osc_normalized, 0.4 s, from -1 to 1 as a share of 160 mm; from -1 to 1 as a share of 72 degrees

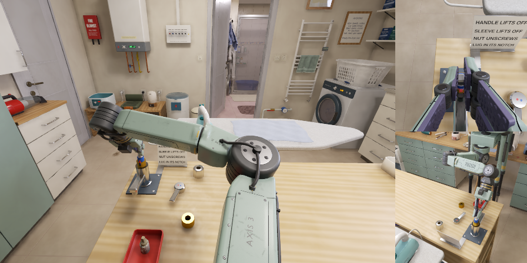R 826 234 176, 64 -1 -77, 0 -100 1, 7. Camera 247 2 546, 89 2 -45, 2 -100 0

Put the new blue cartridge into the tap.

[0.000, 0.001, -0.060, 0.000, 0.000, 0.000, 1.00]
